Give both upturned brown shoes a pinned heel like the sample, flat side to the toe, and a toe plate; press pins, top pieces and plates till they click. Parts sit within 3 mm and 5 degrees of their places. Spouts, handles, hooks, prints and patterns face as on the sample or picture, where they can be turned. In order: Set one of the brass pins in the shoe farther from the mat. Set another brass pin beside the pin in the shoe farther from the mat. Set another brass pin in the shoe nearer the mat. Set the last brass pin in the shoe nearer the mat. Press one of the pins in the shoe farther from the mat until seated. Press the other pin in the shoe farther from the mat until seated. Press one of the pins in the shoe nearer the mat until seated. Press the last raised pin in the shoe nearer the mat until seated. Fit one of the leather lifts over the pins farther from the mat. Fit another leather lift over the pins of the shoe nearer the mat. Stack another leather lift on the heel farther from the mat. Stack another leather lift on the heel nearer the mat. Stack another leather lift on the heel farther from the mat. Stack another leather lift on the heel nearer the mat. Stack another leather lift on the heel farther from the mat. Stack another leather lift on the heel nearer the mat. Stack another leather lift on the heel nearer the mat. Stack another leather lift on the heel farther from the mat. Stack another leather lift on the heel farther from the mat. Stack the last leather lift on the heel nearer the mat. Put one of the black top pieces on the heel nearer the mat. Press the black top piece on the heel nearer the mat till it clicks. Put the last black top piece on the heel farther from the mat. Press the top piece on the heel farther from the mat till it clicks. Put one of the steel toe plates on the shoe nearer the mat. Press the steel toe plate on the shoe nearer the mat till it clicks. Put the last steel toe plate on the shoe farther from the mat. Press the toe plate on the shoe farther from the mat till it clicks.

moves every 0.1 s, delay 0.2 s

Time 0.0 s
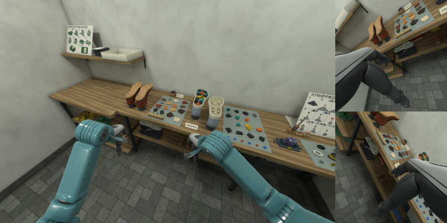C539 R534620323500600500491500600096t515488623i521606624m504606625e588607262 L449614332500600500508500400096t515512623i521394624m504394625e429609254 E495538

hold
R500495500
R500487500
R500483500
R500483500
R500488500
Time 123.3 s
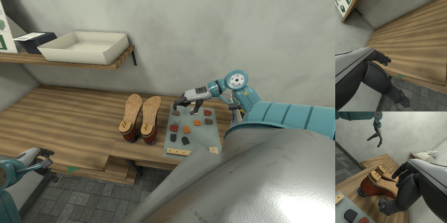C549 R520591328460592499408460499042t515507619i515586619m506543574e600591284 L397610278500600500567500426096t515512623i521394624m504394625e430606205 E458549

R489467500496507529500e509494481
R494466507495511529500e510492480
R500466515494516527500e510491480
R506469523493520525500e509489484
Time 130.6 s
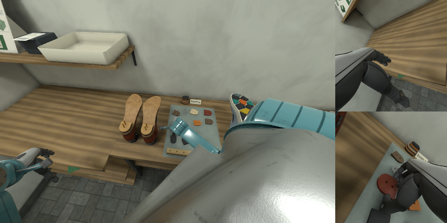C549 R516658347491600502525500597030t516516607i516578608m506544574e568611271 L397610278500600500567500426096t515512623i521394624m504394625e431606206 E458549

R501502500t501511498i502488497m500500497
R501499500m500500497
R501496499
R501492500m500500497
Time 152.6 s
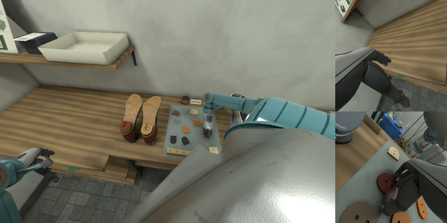C549 R565658342500600500480500402030t516516607i516579607m506543575e596576314 L397610278500600500567500426096t515512623i521394624m504394625e431606205 E458549

Rt501510499i502489498
R501504498m500500497
R501501498t501511498i502488498m500500497
R501498498m500500497
R501495499
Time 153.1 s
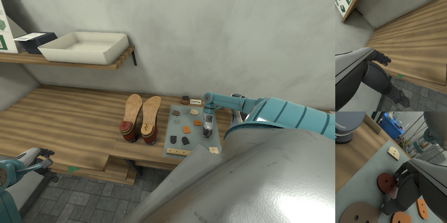C549 R565658341500600500480500402028t516517607i517578607m506543571e597575314 L397610278500600500567500426096t515512623i521394624m504394625e431606205 E458549

R500492500i501489497m500500497
R499490500
R500487500m500500497
R500486500
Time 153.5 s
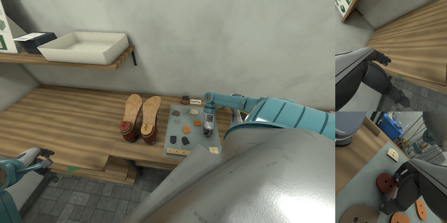C549 R565656341500600500480500402028t516517607i517578608m506543568e598574314 L397610278500600500567500426096t515512623i521394624m504394625e430606205 E458549

R500491500m500500497
hold
hold
Rm500501499
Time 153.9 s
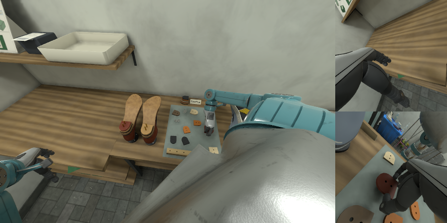C549 R565651341500600500480500402028t516517607i516578608m506543565e600570314 L397610278500600500567500426096t515512623i521394624m504394625e430606205 E458549

R499499499
R490491498500501500500
R479481498500504500500
R468473496500512499500e503489504
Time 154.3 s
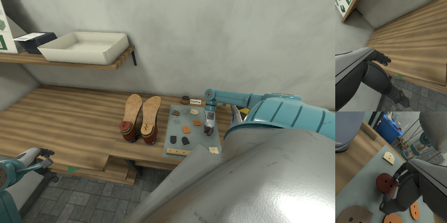C549 R564650340500600500480499402028t516517607i516578608m506544563e600570314 L397610278500600500567500426096t515512623i521394624m504394625e430606205 E458549

R460470495500520499500
R454467494500525500500
R449464494500529501500
R447463494499531500500
